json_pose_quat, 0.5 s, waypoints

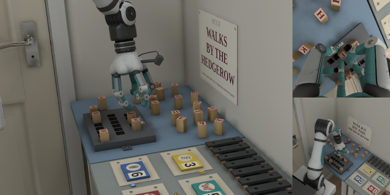R 531 104 71, 0 -21 -98, -99 17 -3, 28, tips 0 -29 147, 26 -9 108, 10 15 146, -11 15 147, -26 -8 108. Camera 107 -1126 559, 33 88 -34, 93 -37 -6
{"arm": {"position": [0.531, 0.104, 0.071], "rotation": [0.068, 0.640, -0.761, 0.079], "gripper": 0.028, "thumb": [0.000, -0.029, 0.147], "index": [0.026, -0.009, 0.108], "middle": [0.010, 0.015, 0.146], "ring": [-0.011, 0.015, 0.147], "little": [-0.026, -0.008, 0.108]}}

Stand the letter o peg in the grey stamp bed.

{"arm": {"position": [0.713, 0.095, 0.065], "rotation": [-0.059, 0.428, -0.902, 0.021], "middle": [0.011, 0.015, 0.147], "little": [-0.026, -0.008, 0.109]}}
